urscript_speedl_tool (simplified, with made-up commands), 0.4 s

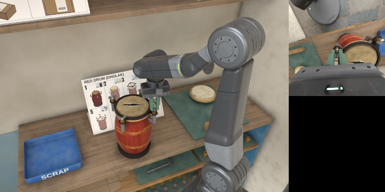R 46 669 779, 0 100 0, -98 0 -22, 13. Base. Camera 967, 0 62 79, 100 0 0

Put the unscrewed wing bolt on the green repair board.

speedl(in_tool([0.002, -0.001, -0.014, 0.00, 0.00, -0.17]), a=5)
rq_move(255)
set_base([0.000, 0.000, 0.000])
